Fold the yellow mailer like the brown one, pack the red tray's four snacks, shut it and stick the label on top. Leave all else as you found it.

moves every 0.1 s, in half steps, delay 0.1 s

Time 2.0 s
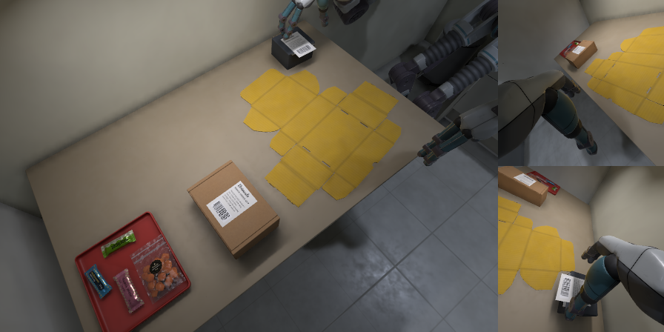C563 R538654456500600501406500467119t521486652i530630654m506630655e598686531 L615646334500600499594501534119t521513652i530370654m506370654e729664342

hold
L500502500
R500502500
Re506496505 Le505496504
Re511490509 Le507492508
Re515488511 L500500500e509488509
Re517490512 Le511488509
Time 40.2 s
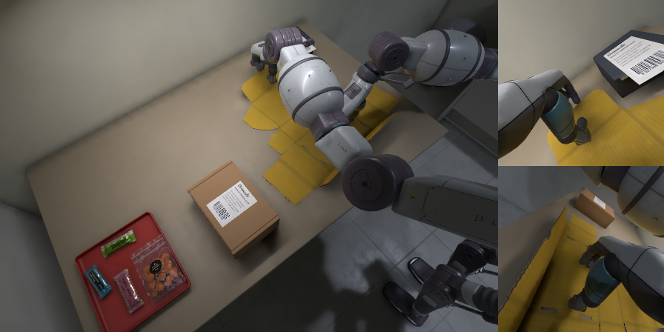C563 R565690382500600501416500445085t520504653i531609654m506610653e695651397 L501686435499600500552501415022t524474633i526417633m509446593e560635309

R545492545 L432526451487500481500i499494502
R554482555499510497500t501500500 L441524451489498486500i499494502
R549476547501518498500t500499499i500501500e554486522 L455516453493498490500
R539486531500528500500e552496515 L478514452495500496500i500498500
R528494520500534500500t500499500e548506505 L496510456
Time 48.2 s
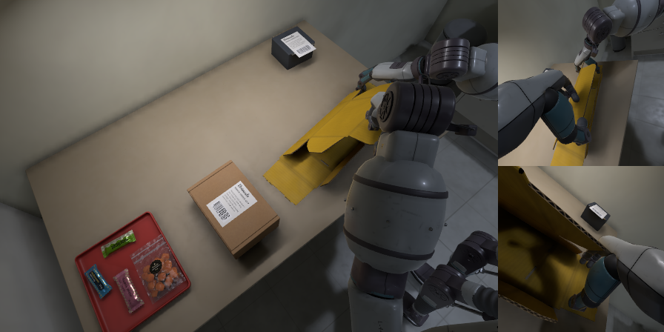C563 R599689410500600501431499572085t521506653i530611654m506611654e729665389 L570646343499600495480495402027t526475634i525411634m509446593e550649226

R499538502m500505502 L481536610506546496500t496499499e502518602
L479546609503544497500t497496498i499499502m500500499e506516604
Rt502499500 L473552593503538499500t500498499i500498501m500500501
L464566569503528499500
Rm500507502 L456582553500520500500m500500501
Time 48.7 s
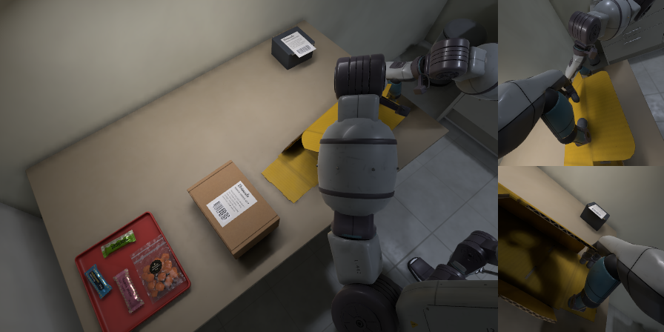C563 R599689410499600501431499572085t522505653i530611654m505610654e729666389 L566657369500600499442500419026t524474634i525411635m509446593e551653252

Rt502501501 L454590547500518500500t500500499
L458588544502516501500
Rt502500501m501507502 L466578535502512501500
L477562522
L490548508500502500500
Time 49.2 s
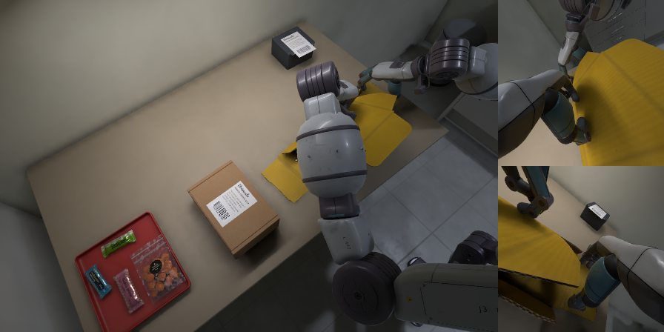C563 R599689410500600501431499572085t522505653i530611654m506610654e729666389 L556677380501600500430500428025t524474633i525410635m509446593e554655259

L497538501t500500501
Rt501500501 L504530495t500501501i499499500
Rt501500500 L505530494i499499501
Lt500501502
Lt500502503
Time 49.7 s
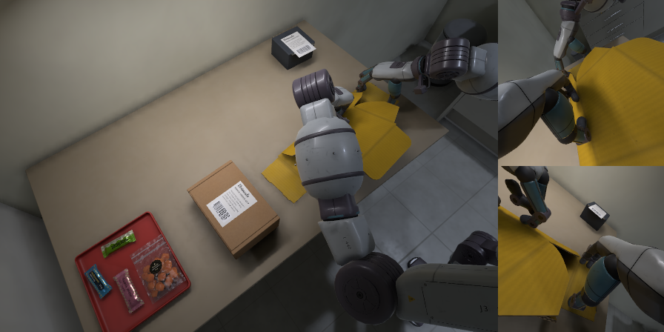C563 R599689410500600501431499573084t522506654i530611654m506611655e729665389 L556681379500600500430500428025t524473632i525410634m509446593e555656259

hold
Rt500499500m501507501
Lt500502503
L501524498
Li499499502
